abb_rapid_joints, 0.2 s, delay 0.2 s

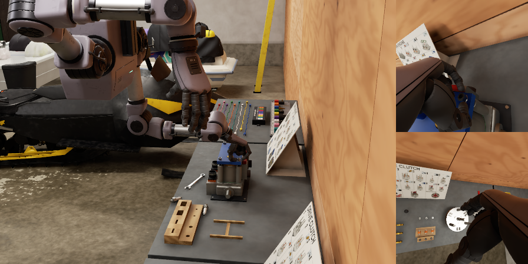R joints 1 118 97 -71 82 -137, 377 -456 1452, -40 23 -89, 71 -54 -46, 96, tips 15 -12 123, 26 105 124, 5 106 125, -16 106 122, -40 102 103. L joints -5 7 94 -18 -61 45, 440 372 972, 0 0 -100, -79 -61 0, 10, tips 15 -29 108, 22 -64 110, 5 -43 74, -11 -40 66, -27 -37 59. Torso joints 698. Base. Camera 575 -1444 1753, -16 93 -33, 99 16 -2
T_ROB_R: MoveAbsJ [0.7,118.3,97.2,-70.6,82.0,-137.3], vmax, fine, tool0;
T_ROB_R: g_MoveTo 96.0;
T_ROB_R: Set_thumb [15.1,-12.1,123.1];
T_ROB_R: Set_index [25.9,105.4,124.4];
T_ROB_R: Set_middle [5.0,106.3,125.3];
T_ROB_R: Set_ring [-16.1,106.2,121.7];
T_ROB_R: Set_little [-39.7,102.0,103.2];
T_ROB_L: MoveAbsJ [-5.2,6.8,94.2,-18.3,-60.9,45.2], vmax, fine, tool0;
T_ROB_L: g_MoveTo 9.8;
T_ROB_L: Set_thumb [15.5,-29.0,108.0];
T_ROB_L: Set_index [22.5,-64.2,109.6];
T_ROB_L: Set_middle [5.0,-43.4,74.1];
T_ROB_L: Set_ring [-11.3,-40.2,66.1];
T_ROB_L: Set_little [-27.0,-37.5,59.3];
Set_torso [697.6];
Set_base [0.0,0.0,0.0];

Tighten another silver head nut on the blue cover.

T_ROB_R: Set_thumb [15.0,-12.0,123.1];
T_ROB_L: MoveAbsJ [3.4,0.0,83.3,-36.8,-79.7,82.2], vmax, fine, tool0;
T_ROB_L: g_MoveTo 5.5;
T_ROB_L: Set_thumb [15.4,-32.9,108.1];
T_ROB_L: Set_index [22.5,-59.5,109.5];
T_ROB_L: Set_middle [5.0,-43.4,74.2];
T_ROB_L: Set_ring [-11.3,-40.2,66.2];
T_ROB_L: Set_little [-27.0,-37.4,59.1];
Set_base [-0.2,0.0,0.0];
